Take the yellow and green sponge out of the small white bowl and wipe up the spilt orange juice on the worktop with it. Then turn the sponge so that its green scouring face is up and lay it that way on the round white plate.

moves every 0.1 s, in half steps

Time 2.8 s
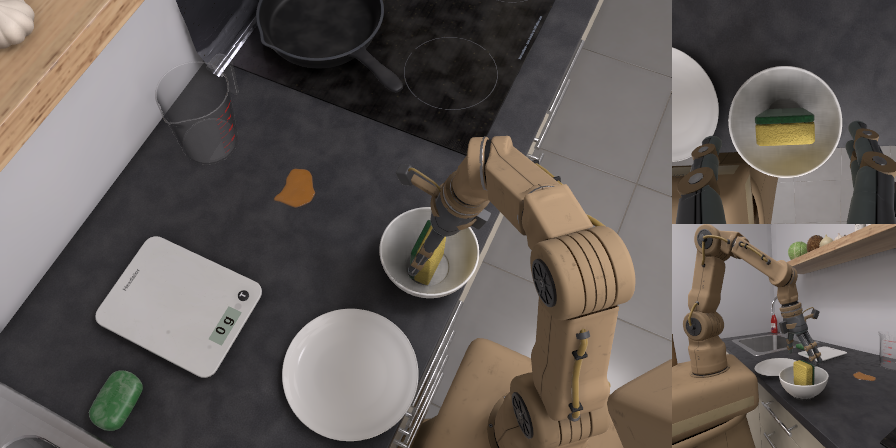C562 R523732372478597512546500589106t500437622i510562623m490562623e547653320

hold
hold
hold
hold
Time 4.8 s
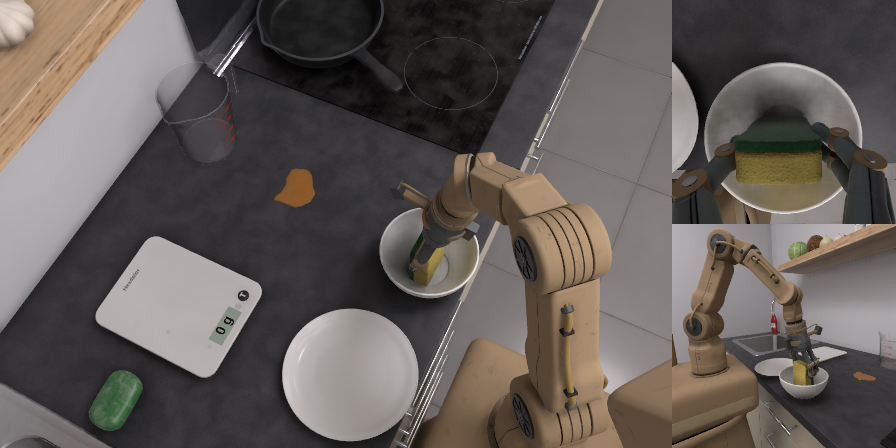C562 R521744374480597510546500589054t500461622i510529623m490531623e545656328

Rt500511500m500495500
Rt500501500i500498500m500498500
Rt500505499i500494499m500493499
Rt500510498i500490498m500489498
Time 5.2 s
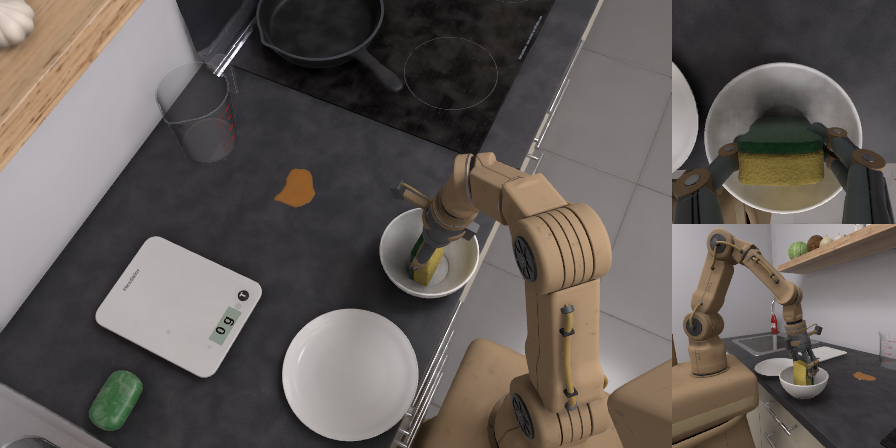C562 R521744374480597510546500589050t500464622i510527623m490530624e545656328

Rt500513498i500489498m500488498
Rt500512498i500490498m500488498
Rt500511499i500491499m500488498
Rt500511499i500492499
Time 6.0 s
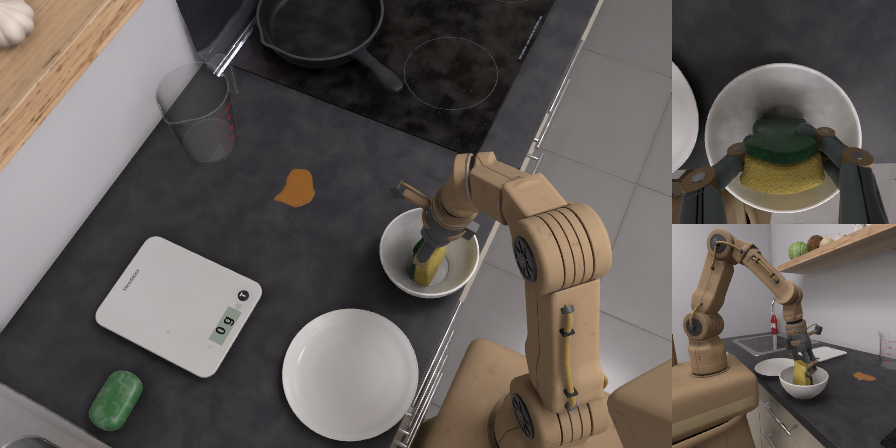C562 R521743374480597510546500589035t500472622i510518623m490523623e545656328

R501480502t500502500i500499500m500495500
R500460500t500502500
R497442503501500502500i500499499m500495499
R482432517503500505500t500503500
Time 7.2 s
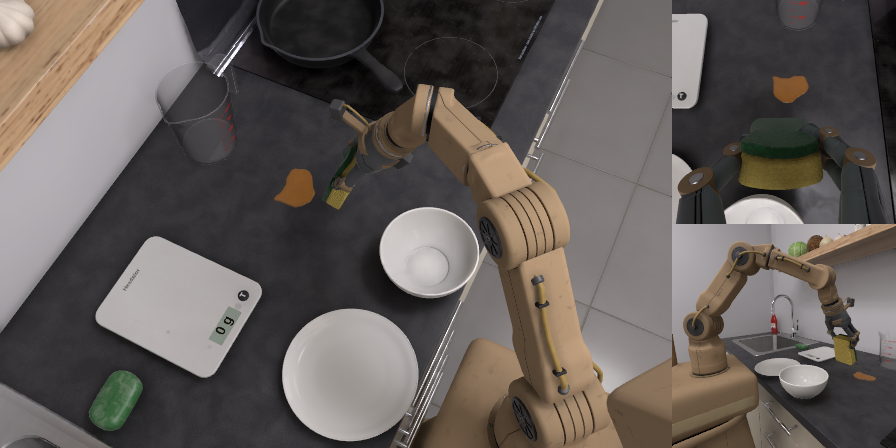C562 R491727400450584522542500591041t500468622i510521624m490525624e538664338

R426544565513498526500m500493499
R430550562513498524500i500496499
R435552559510498522500
R444548552510498520500m500494498
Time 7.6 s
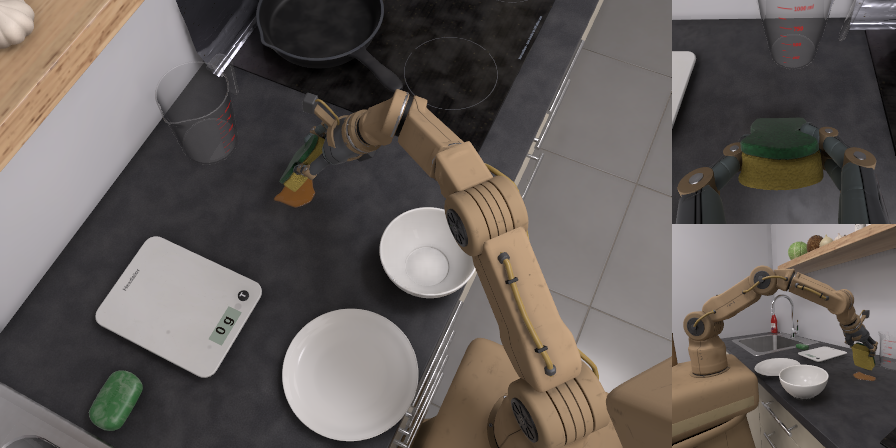C562 R476737413437573527540501592040t500468622i510521624m490525624e532678349

R456540543509498516500t500504500m500495499
R468528529507500511500i500497500
R480518520504500507500
Rt500506499i500497499m500494499
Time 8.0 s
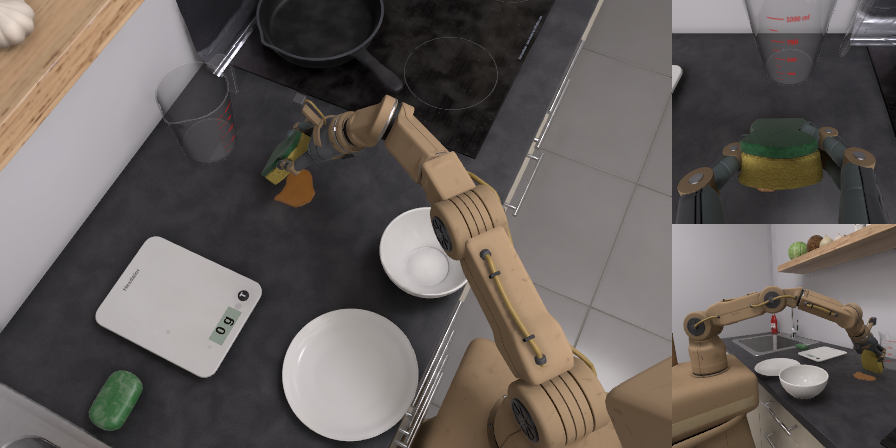C562 R469742418432567529539500592041t500468623i510521624m490525624e529691354

hold
hold
hold
hold
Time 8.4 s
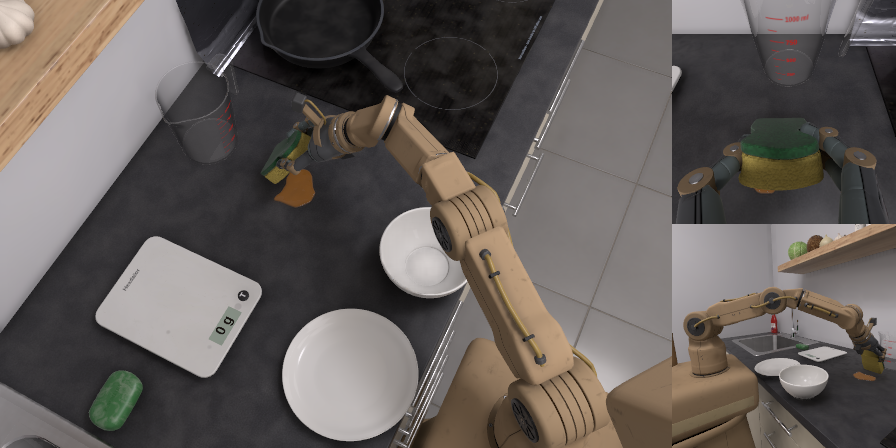C562 R470742418432567529539500592040t500468622i510521623m490525624e529692354

Rt500505500
Rt500504500
hold
hold
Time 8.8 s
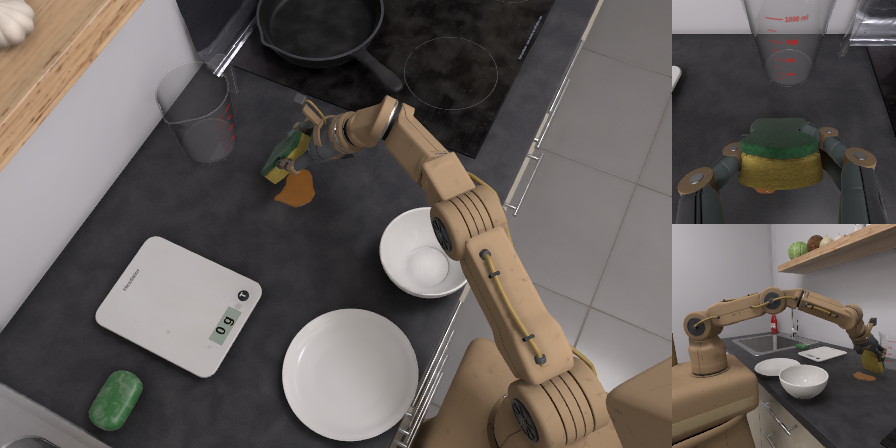C562 R470743418432567529539500592041t500468623i510521623m490525624e529692354

R500512500t500507499i500496499m500493498
R500522500t500508499i500495499m500492498
R500530500
R502532499
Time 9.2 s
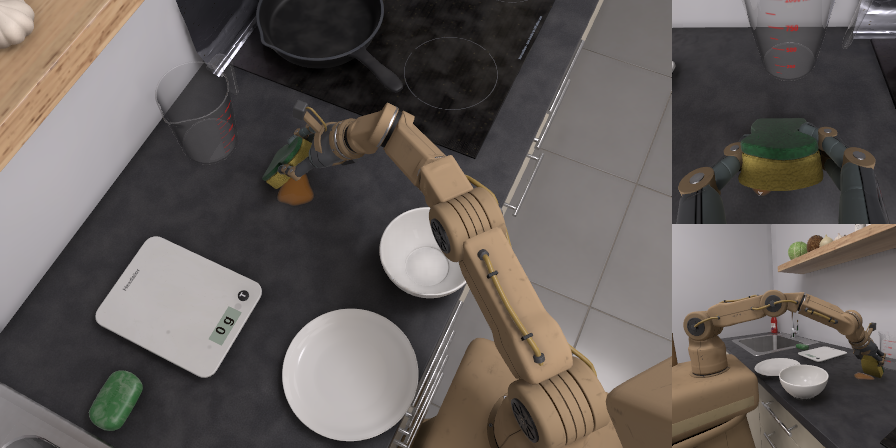C562 R470747418431567529539500592039t500469622i510520623m490524624e529694355

R512522497t500506499i500497499m500494499
R521510492t500504499
R524502489i500498499m500495499
R524502489i500498500
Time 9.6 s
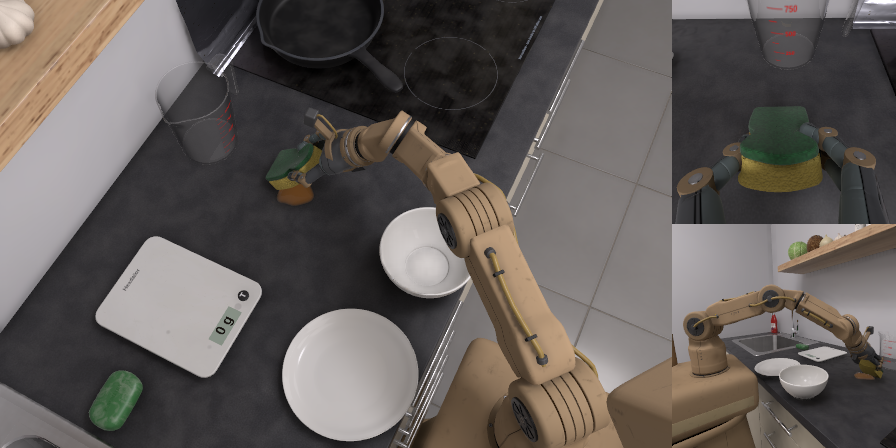C562 R474749416431567529539500592040t500468622i510520623m490524624e531691355

R524500489
R526500489t500507499i500496499m500493498
R526500489i500495499
R526500489
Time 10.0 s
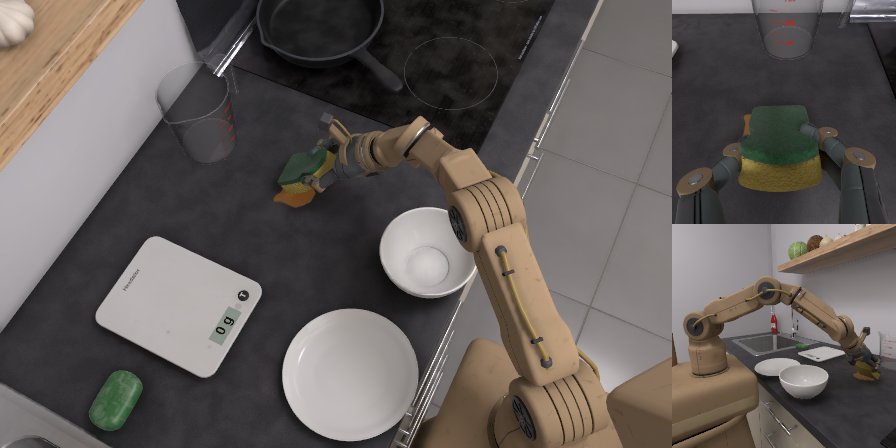C562 R480749414431567529539500592039t500468622i510520623m490524623e534686354

R526502489m500493499
R524500489
R524500489t500506500i500497499m500494499
R523496492
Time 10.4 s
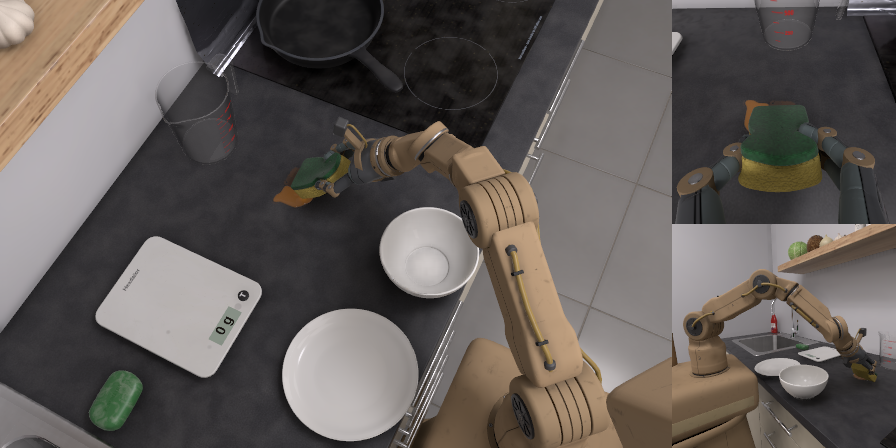C562 R485749411431567529539500592039t500469622i510520623m490524624e536682353

R505476495t500505500i500498500m500495499
R483456498t500504500
R449462501i500498500
R420480503i500498499m500495499
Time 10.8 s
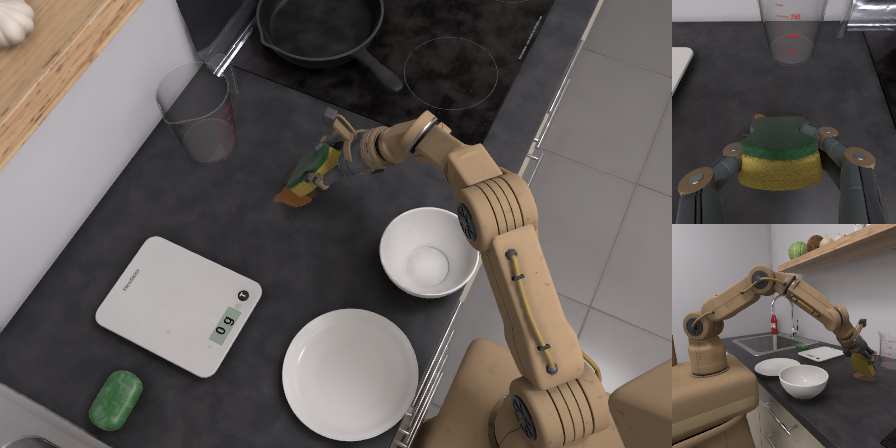C562 R478742411432567529539500592040t500468623i510521624m490524624e535679351

R416500504
R429514505
R457532503t500506499i500496499m500494499
R485544500t500508499i500495499m500492499
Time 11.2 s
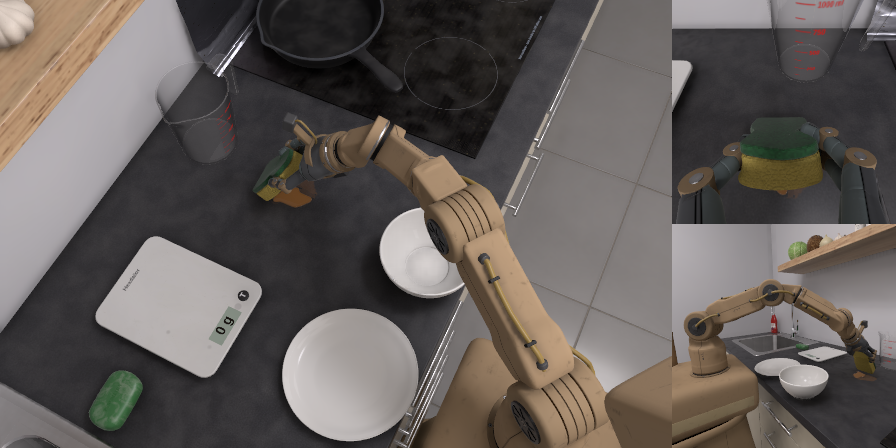C562 R466747411432567529539500592040t500468623i510521623m490525624e527686351

R509532495
R521512492
R525504491t500506499i500497499m500494498
R525502491t500505499
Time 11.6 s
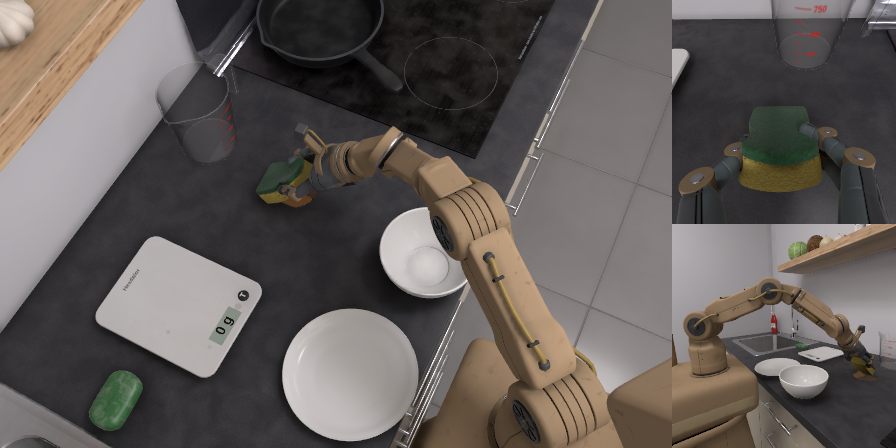C562 R470749410431567529539500592038t500469622i510520623m490524624e529685352

R526502489t500504500i500498500m500495499
R526500489m500495499
R524500489t500503500i500498500
R524500489m500495499
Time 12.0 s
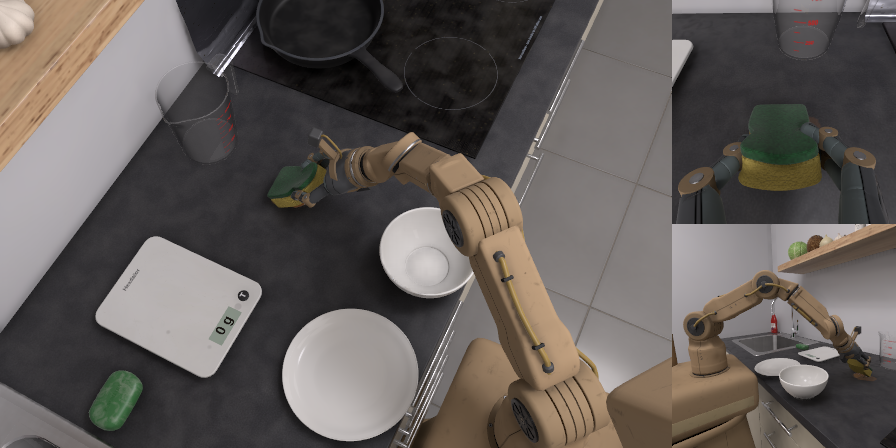C562 R476749407431567529539500592041t500468623i510521624m490524624e531681351

R527500491t500505499
R527500491t500506499i500496499m500494499
R524500489t500507499m500493499
R524502489t500507499
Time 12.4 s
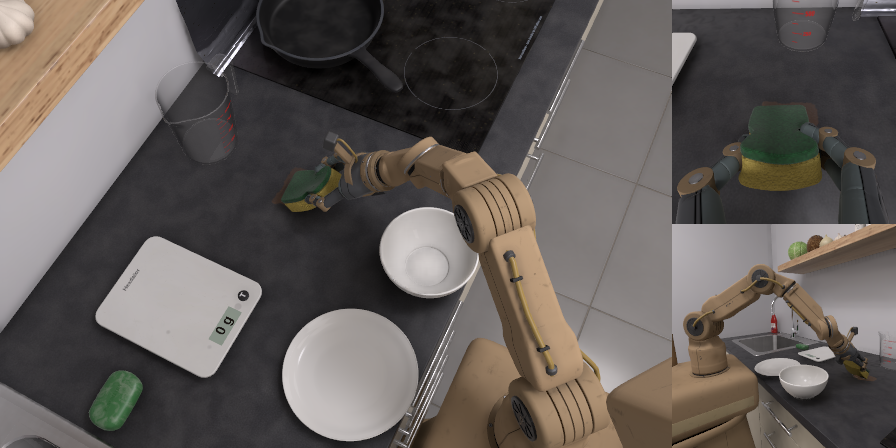C562 R481749405431567529539500592040t500468622i510521623m490525624e534678350

R524502489
R524498489t500506499
R515478494t500505499i500497499m500494498
R504458499t500504500m500495499
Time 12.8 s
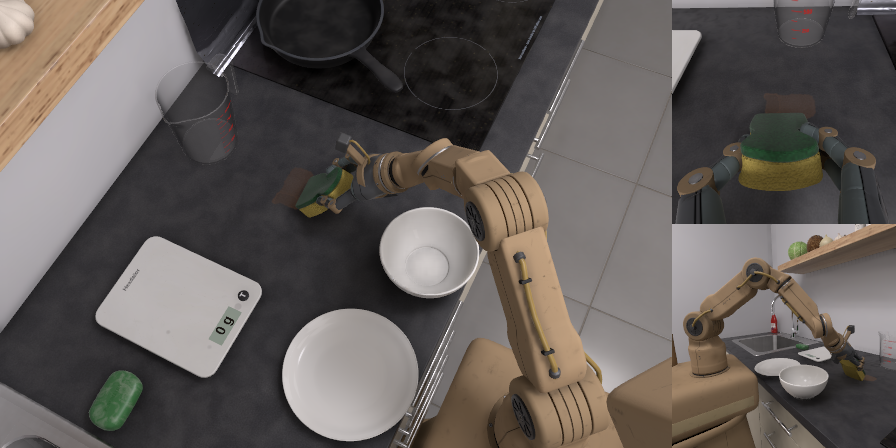C562 R485746403431567529539500592040t500468622i510521623m490524624e537675348

R500450500
R500456500i500498500
R501474502t500506499i500497499m500494498
R499492502t500508499i500495499m500492498
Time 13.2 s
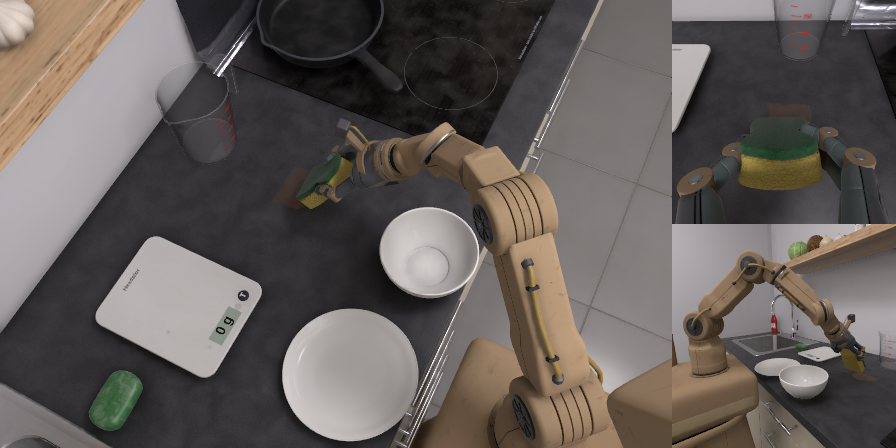C562 R486738403432567529539500592041t500468622i510521623m490524624e538670345

hold
Rt500508499
R500500500t500506499i500497499m500494499
R499500490500496500500
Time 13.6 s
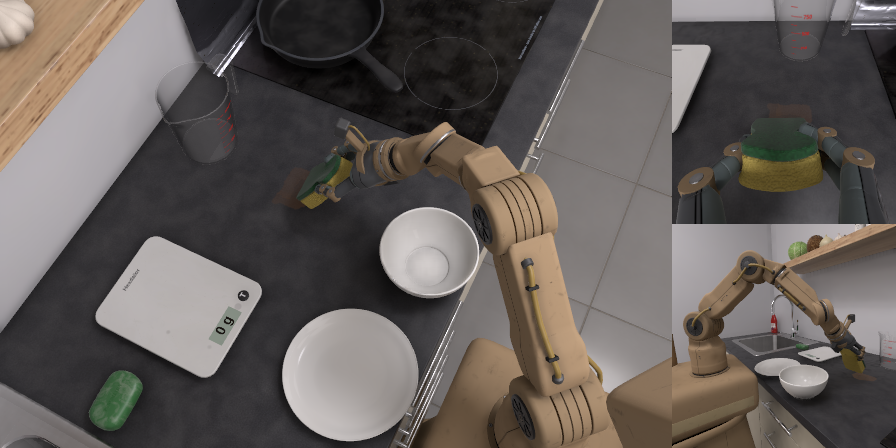C562 R485738403431567529539500592039t500469622i510520623m490524624e538670345

R500498477500492500500t500504500i500498500m500495499
R499498457500484500500
R500498438499476498500t500503500i500498500
R501496417499468498500i500498499m500495499
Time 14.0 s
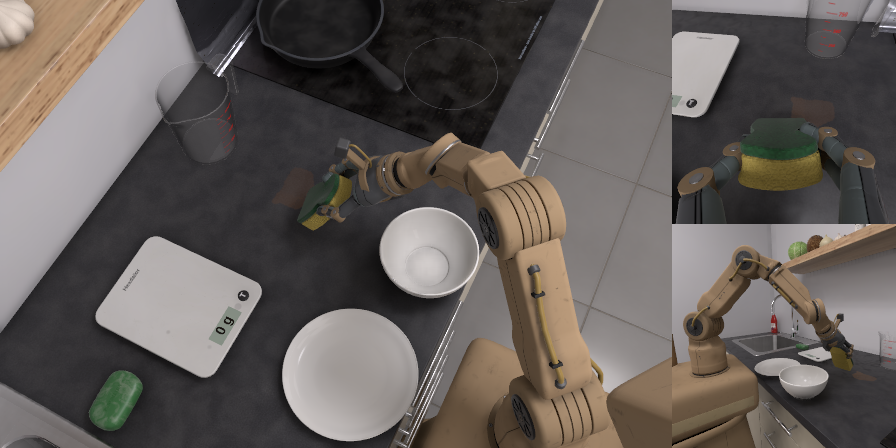C562 R485738392429567519525499597041t500468623i510521624m490524624e539667342

R500496401499462498500
R500498392498458499500t500506499i500497499m500494499
R500498390497458497500t500508499i500495499m500493499
R498496391499458496500t500509498i500494498m500491498
